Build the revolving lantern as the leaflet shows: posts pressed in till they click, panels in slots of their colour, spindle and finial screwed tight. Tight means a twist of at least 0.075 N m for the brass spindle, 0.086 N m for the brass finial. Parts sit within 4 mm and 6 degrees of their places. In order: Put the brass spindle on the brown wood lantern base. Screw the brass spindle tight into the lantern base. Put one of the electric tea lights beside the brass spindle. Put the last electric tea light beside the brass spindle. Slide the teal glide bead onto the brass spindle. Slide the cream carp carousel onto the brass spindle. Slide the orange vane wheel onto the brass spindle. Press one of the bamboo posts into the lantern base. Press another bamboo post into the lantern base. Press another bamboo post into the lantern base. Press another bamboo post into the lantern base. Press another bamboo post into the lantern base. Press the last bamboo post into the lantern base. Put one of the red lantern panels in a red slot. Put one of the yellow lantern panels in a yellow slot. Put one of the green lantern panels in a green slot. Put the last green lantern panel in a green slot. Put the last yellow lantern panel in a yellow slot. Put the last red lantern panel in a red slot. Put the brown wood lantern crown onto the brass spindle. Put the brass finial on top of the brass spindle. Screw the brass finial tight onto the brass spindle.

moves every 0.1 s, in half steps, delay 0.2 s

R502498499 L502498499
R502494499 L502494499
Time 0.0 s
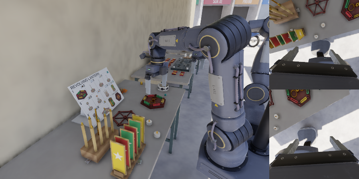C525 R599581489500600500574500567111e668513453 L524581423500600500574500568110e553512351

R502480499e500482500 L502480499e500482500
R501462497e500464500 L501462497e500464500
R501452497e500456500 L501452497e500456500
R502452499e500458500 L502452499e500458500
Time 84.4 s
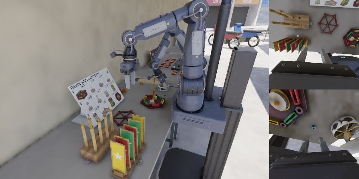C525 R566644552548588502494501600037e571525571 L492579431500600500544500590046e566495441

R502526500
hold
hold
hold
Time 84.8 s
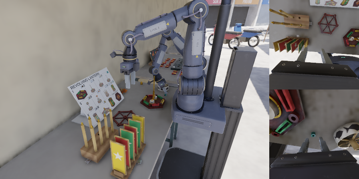C525 R566651553548588502494500600037e567529572 L492579431500600500544500590046e566495441

hold
R500510498e493512506
R500522498e487520507
R502524498e484522503
R502520498e486518501
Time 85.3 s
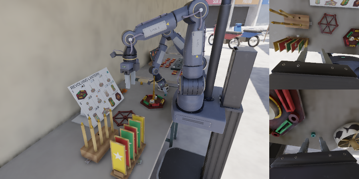C525 R566651552548588503494500600037e566530572 L492579431500600500544500590046e566495441

R500512498e490510500
R500504500502500502500e496504499
hold
R502498500500500500500
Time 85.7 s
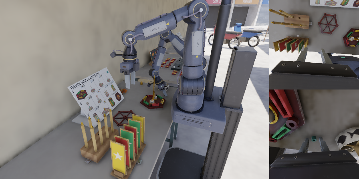C525 R565656552548588503494500600037e563534573 L492579431500600500544500590046e566495441

hold
hold
R502500500500500500464
hold
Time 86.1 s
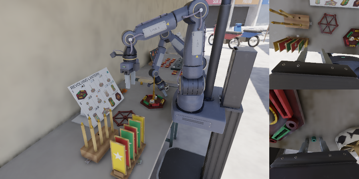C525 R565656552548588503494500600037e564534573 L492579431500600500544500590046e566495441

hold
hold
hold
hold
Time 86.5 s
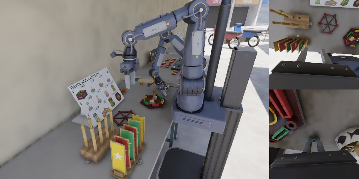C525 R565656552548588503494500600017e564534573 L492579431500600500544500590046e566495441

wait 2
R502478498
R500456498
R497434495
R494420491
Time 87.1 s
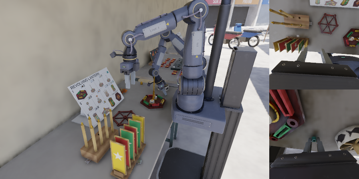C525 R565651552547588503494500600017e566530572 L492579431500600500544500590046e566495441

R489412486
R483408479
R478408474
R474408473
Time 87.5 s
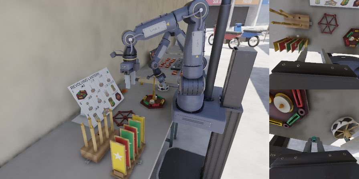C525 R562633549547588503494500600017e577518568 L492579431500600500544500590046e566495441

R471410470
R468412466
R464420459
R461426451
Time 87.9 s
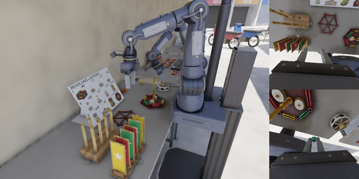C525 R556613543547588503494500600017e584511563 L492579431500600500544500590046e566495441

R455434444
R452442439
R454452440
R459462445e466510483
